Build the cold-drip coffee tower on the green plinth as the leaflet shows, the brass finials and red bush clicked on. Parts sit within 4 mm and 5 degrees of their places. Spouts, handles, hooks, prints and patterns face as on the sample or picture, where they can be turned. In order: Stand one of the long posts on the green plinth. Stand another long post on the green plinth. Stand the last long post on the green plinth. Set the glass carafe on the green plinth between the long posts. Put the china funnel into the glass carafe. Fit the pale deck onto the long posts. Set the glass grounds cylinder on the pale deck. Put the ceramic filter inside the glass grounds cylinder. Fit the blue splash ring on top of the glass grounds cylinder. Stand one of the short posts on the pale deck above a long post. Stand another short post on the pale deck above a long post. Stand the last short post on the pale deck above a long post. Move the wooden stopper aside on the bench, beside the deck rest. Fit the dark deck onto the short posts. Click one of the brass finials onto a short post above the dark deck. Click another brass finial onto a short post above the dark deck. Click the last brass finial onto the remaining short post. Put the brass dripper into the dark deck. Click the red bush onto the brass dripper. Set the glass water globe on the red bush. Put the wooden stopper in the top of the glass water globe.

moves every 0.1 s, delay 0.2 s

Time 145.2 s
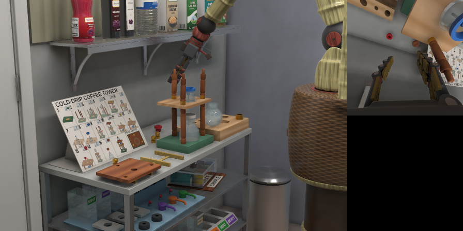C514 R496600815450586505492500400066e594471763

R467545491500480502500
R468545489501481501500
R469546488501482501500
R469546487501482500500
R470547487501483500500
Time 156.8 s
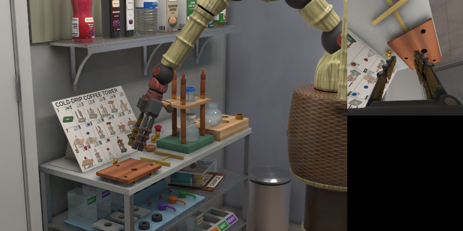C514 R461641705462590478551501414050e556498720

R516513475493482508500e501525504
R515512477493482507500
R515513479493484506500
R512509484494488505500
R508505490496492503500
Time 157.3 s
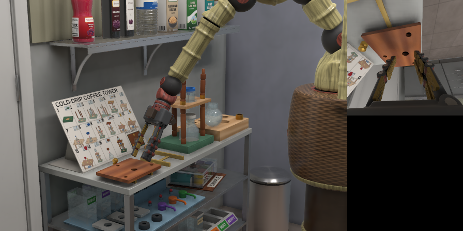C514 R468648693462581457576501435050e560508722

R504500496
R503499499
R502499500499500500500
hold
hold
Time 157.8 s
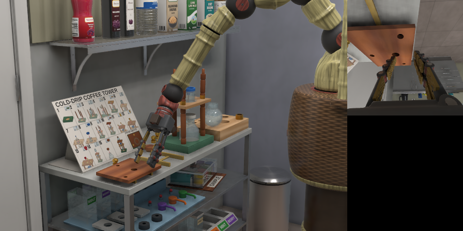C514 R471651688464577447583501445050e560513723

R500501498
R499504495
R497508492
R495509492
R496509493
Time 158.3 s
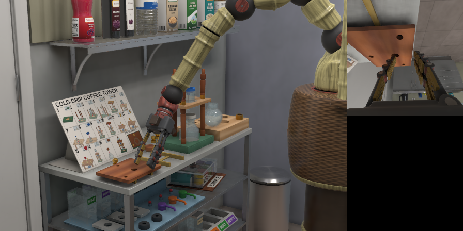C514 R471652687465577447583500445050e560515722

R498507495
hold
hold
hold
R502498500500500500484
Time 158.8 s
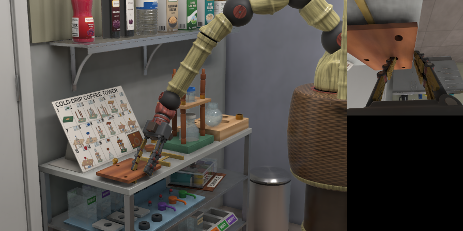C514 R468657684465577447583500445050e558520720

hold
hold
hold
hold
hold
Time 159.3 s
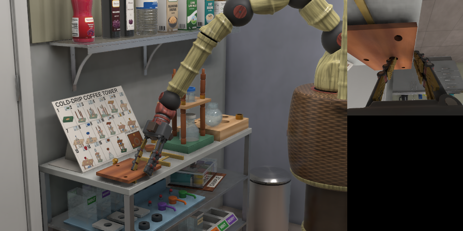C514 R468657684464577447583500445047e558519720

hold
hold
hold
hold
hold
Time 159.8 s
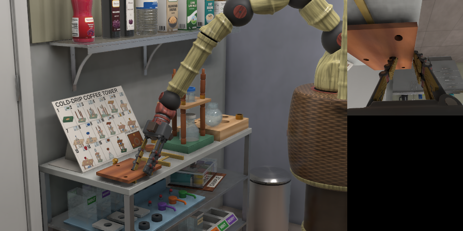C514 R468657684464577447583500444043e558519720

hold
R501492501
R501483501
R503468504
R507456508
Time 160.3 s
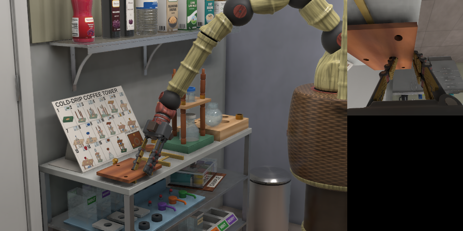C514 R468656684465577447583500444042e558519720

R511449514500499501500
R514447519
R516448524
R518450527500498500500
R519451528
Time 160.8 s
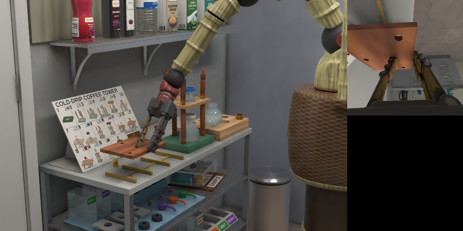C514 R473634690464577447583500445042e565502723

R519451528
R519451528
R520452529500500500500
R520453530
R520453532
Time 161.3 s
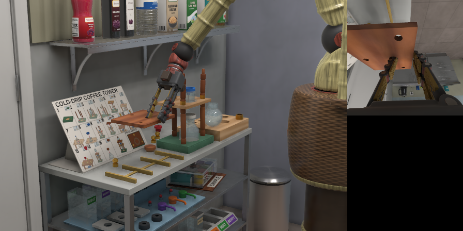C514 R482611704465577446584500446042e578483730

R520454533500501500500
R520456534
R521458536
R522460538501500500500
R523464542
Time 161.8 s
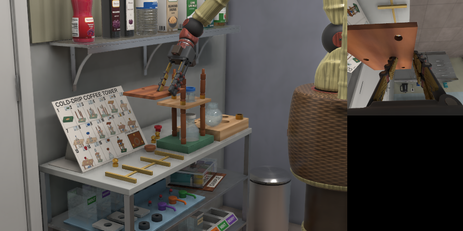C514 R491589720464577447583500444042e593468735

R524469544500501500500
R524475547500501500500
R525481549
R524487551
R524492552
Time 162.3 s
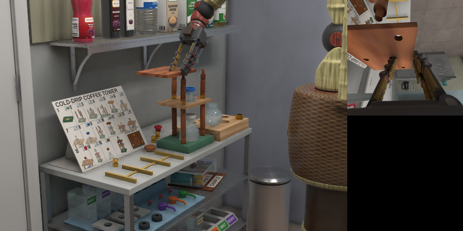C514 R503574742464577448582500443042e605459740

R525498552
R525502552
R524504549
R521505544500501500500
R516504532
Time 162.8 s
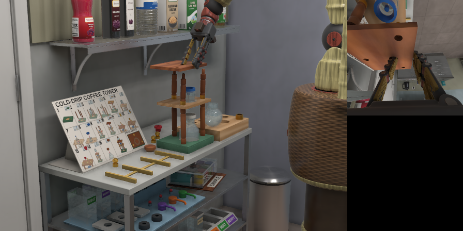C514 R515573767464577447582500443042e609459750

R511503520
R505500509
R502499503501500501500
hold
hold
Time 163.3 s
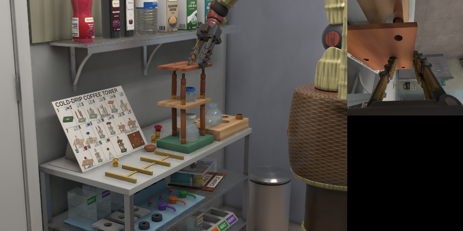C514 R521575779464577447582499443042e610461757

R501501499
R501505499
R501507499
R501506499
R501505500
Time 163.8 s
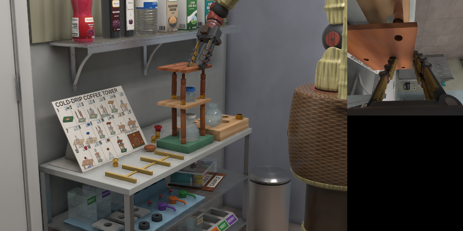C514 R520577779463577448582500443042e610462757

R502505500
hold
hold
R501498499
hold
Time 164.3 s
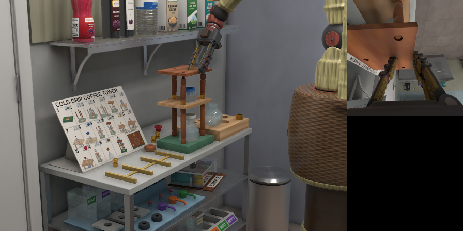C514 R521580779463577448582500443042e609463758

hold
hold
R501501500
R501505500
R501508500
R501507500
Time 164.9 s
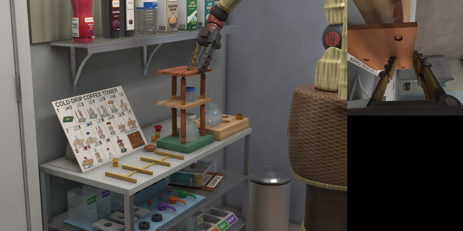C514 R520581779463577448582500443042e609463758

hold
hold
hold
hold
R501499499500500500510
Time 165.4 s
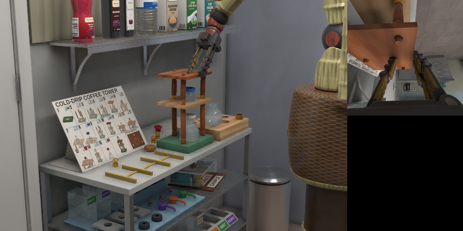C514 R520584779463577448582500443042e608465759

R501499499500500500507
hold
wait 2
R501499500
hold
hold
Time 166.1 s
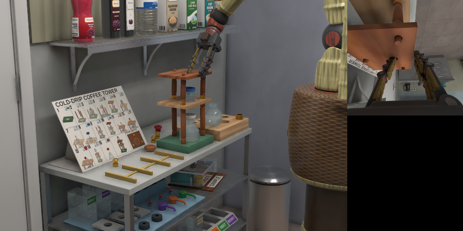C514 R520584779463577448582500443049e608465759

hold
R504493503
R506488505
R506484505501501500500
R504484500501502499500
R496484486502506498500
R487485472503511497500
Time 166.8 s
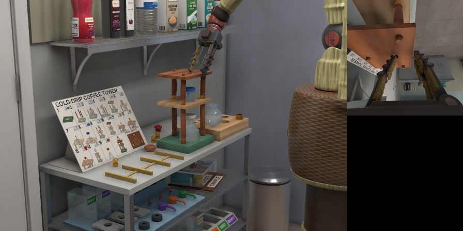C514 R522580781463577448581500442049e609463759

R479489459505515496500
R475493453506517495500
R471500453505518495500
R468507457504518494489
R466515462504518494500
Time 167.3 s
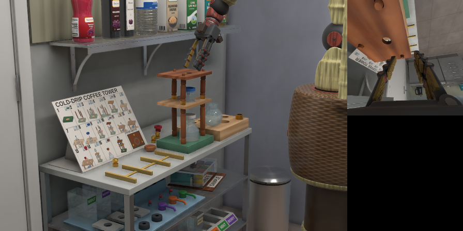C514 R514575767459582461568500427049e614456745

R464520466504518494500
R465526469504518493500
R464529472503517493500
R465533475503517494500
R466536477502516494500
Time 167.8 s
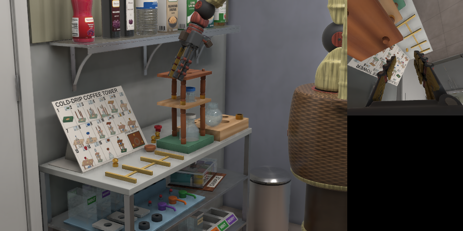C514 R496583747459589482542501409048e604456735

R467538477501516494500
R467539478501515494500
R468540480501515494500
R469540481501515494500
R469541482500515494500
